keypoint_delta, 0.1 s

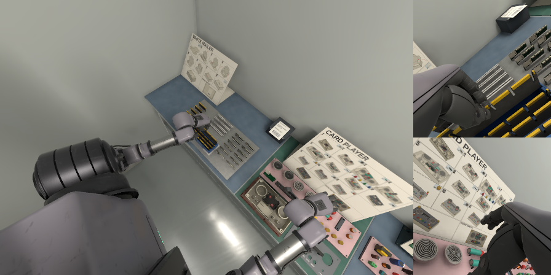R 488 731 31, 39 92 3, 89 -38 26, 96, tips 15 -12 123, 26 105 124, 5 106 125, -16 106 122, -40 102 103. L -12 765 416, 4 100 5, -78 6 -62, 0, tips 15 -41 124, 21 -54 126, 5 -53 125, -12 -42 56, -28 -40 52. Base. Camera 869, 0 90 43, 100 0 0

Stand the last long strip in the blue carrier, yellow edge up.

L501504499500500500500500500t503478490i499514494m500509495r500500500l500500500 B500500500
